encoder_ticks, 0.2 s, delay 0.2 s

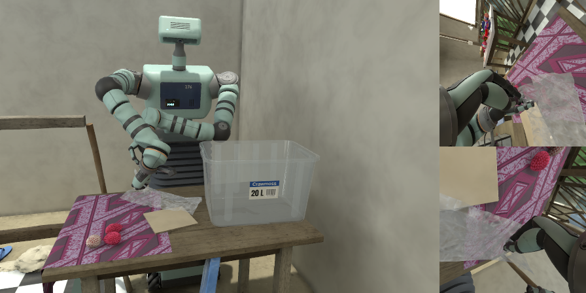R joints 101 36 -120 74 148 -101 125, 454 -187 688, -80 15 -58, 23 -81 -53, 0, tips 13 34 106, 14 43 105, 6 38 53. L joints 68 -3 -68 96 42 -107 58, 403 -193 762, 40 21 -89, -47 88 -1, 0, tips 11 -36 103, 18 -42 105, 3 -41 105. Torso joints 143. Camera 1529 -192 1109, -93 26 -24, 26 97 2
3197,2453,688,2884,3735,900,3470,0,13,34,106,14,43,105,6,38,53,2820,2013,1273,3140,2522,834,2704,0,11,-36,103,18,-42,105,3,-41,105,143

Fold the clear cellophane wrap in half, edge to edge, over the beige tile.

3198,2453,688,2885,3735,901,3470,0,14,50,100,17,29,100,6,37,53,2869,2025,1230,3089,2526,911,2722,0,11,-38,103,18,-41,105,4,-40,105,143
